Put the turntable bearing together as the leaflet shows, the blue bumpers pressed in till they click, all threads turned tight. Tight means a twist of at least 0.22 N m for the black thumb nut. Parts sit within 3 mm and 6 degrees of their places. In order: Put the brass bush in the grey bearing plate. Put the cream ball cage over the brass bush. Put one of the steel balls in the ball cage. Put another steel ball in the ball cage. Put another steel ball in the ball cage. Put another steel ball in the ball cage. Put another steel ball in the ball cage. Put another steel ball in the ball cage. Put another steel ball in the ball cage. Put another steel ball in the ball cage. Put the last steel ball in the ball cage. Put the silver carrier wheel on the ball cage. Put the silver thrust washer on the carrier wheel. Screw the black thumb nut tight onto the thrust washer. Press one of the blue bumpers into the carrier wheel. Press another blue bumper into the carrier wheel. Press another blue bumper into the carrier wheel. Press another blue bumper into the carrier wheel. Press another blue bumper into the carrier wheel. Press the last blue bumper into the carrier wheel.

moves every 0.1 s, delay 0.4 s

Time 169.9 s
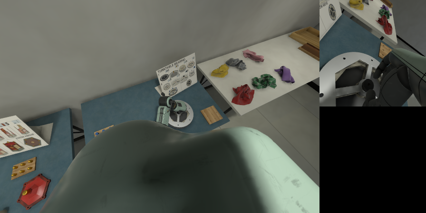C562 R532702345500600500596500528018t522531629i523582630m507552589r487548579e492664251

R462500501500482501500t500502500i500498500m500500501r500501500
R462501501500482501500t500500501i500502501r500500501
R461501501500483501500
R461500501500483501500
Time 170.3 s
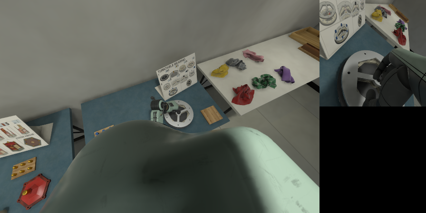C562 R516702346500600500586500551015t523532628i523578629m507552589r487548579e491664244

R461500501500482501500
R462500501500482501500
R462500501500483501500
R461500501500483501500
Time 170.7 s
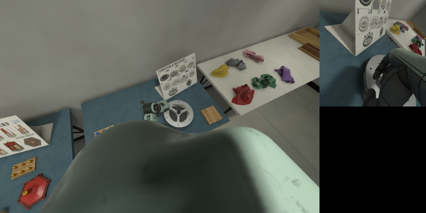C562 R498702346501600500569500572015t523533629i524580630m507552590r487548580e492664239

R461500501500482501500
R462501500500482502500
R463501498500483502500
R464501493500483501500
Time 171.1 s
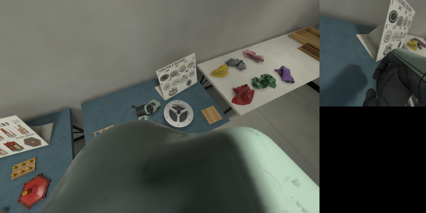C562 R481702346501600500547500588015t523532629i524580630m507552590r487548580e493664237

R465502489500482501500
R466503485500482501500
R467504481500482501500
R469505478500483501500
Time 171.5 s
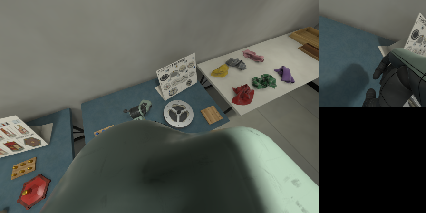C562 R464702345501600500522500598015t523532629i524580630m507552590r487548580e494664238

R469505477500483501500
R469505477499482501500
R469506477499482501500
R469506477500483501500
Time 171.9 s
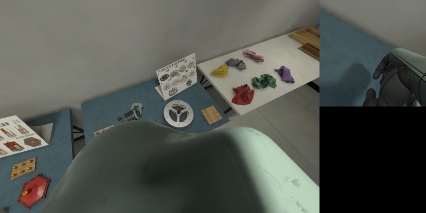C562 R449704338501600500495500600015t523532629i524580630m507552590r487548580e496664235

R469505477500483501500
R469505477499482501500
R469505477499482501500
R469505477499482501500
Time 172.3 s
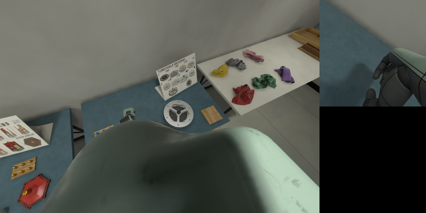C562 R436706328501600501468500595015t523532629i524580630m507552590r487548580e500663233

R469505478499483501500
R469505478499483501500
R469505477499483501500
R471505478499483501500
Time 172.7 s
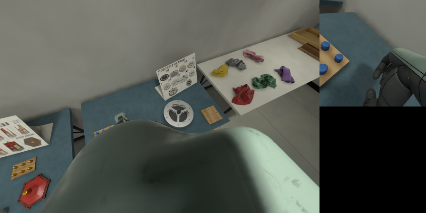C562 R422708317501600501444500583015t523532629i524580630m507552590r487548580e502663234

R474505481499485501500
R479503485499488501500
R485502489499492501500
R492501495500496501500
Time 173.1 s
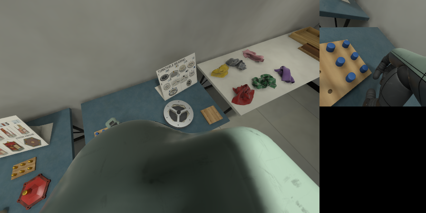C562 R408710307501600501424500565015t523532629i524580630m507552590r487548580e501663237

hold
hold
hold
R500512500499500500500
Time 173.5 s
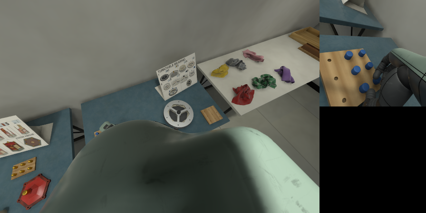C562 R400712301501600500415500552015t523532629i524580630m507552590r487548580e498664240

R500523500
R500523500
R500518500
R500510500
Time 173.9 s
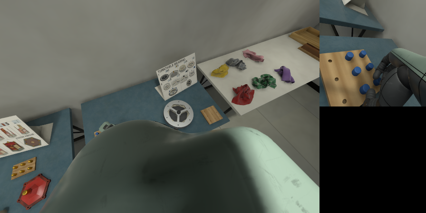C562 R400712301500600500414500552015t523532629i524580630m507552590r487548580e498664240

hold
hold
Rt500502500i500499500
Rt500505500i500495500
